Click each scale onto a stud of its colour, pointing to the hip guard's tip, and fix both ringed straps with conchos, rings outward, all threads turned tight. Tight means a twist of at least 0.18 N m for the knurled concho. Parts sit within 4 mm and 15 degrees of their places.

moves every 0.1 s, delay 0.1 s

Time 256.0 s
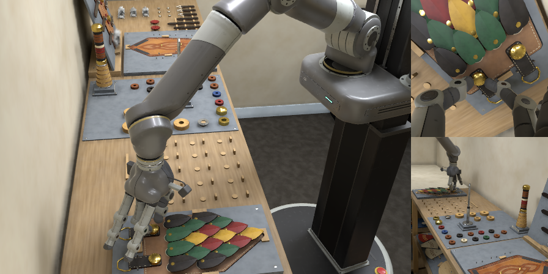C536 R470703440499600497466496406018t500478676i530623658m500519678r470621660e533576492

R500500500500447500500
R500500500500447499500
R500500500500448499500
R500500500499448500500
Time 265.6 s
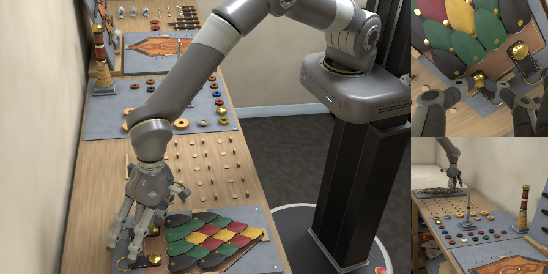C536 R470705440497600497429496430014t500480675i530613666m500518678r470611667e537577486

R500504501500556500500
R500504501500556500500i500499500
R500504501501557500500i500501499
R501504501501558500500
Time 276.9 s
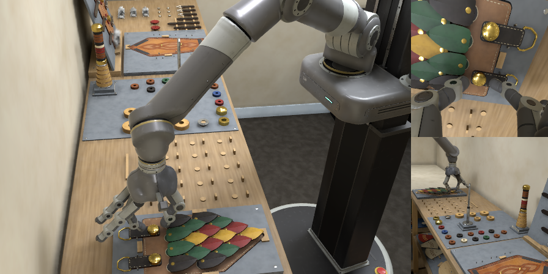C536 R470704440496600498413496451035t500470676i530625656m500528678r470621660e538577486

R500500500500447500500
R500500500500447500500r500503497e487501515
R500500501500449499500
R500500501500465499500r500503497
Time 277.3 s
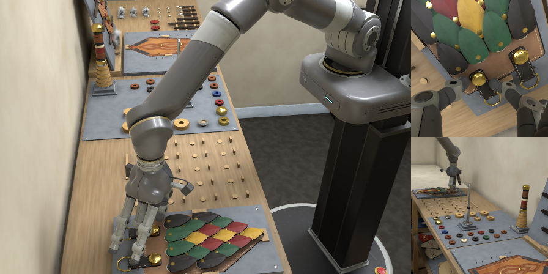C536 R470704440499600496476496403035t500470676i530625656m500528678r470619662e532577493

Rr500503497
R500500499500498500500r500506494
R500500500r500507494
hold
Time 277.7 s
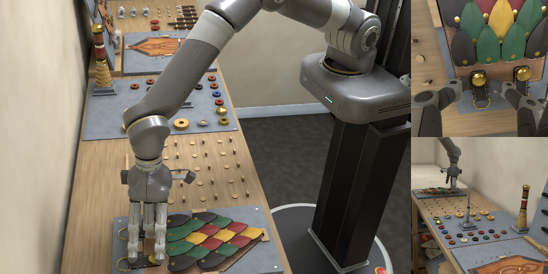C536 R470704440500600496498496400035t500470676i530625656m500528678r470618663e531577494

R500503500500501500500r500504497
R500507500r500503497
R501508500500501500500
R501506500
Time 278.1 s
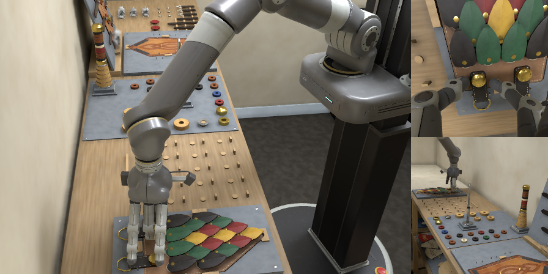C536 R470706440500600496497496400035t500470676i530625656m500528678r470624658e531578493

R501503500
hold
hold
Rt500505500m500495500
hold
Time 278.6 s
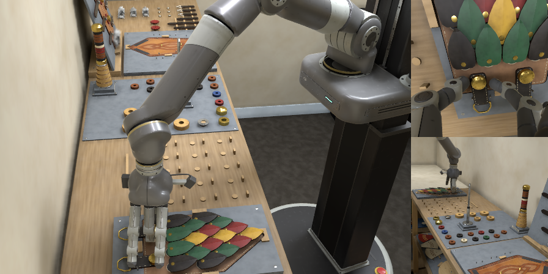C536 R470707440500600496496496400035t500470676i530625656m500528678r470625656e531579493

hold
Rt500505500m500495500
Rt500505500
Rt500500501m500495500
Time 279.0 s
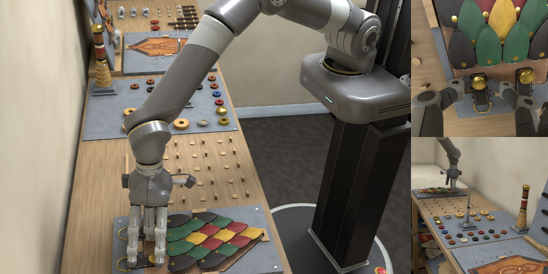C536 R470707440500600496496496400025t500475676i530625656m500522678r470625656e531579493

Rt500511496i500497503m500482493r500497502
Rt500527488i500493506m500461479r500493506
Rt500540478i500493506m500446462r500493506
Rt500540477i500492506m500447462r500492506
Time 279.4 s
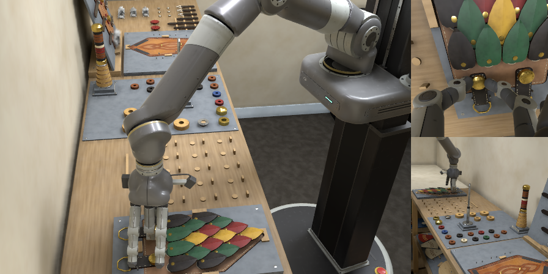C536 R470706439500600496496496400011t500481674i530620661m500515675r470620661e531578493

R501505501t500533482i500492506m500452467r500492506
R501508501i500492506r500492506
R501509501t500529484i500492505m500451466r500492505
Rt500530483i500492505m500451464r500492505
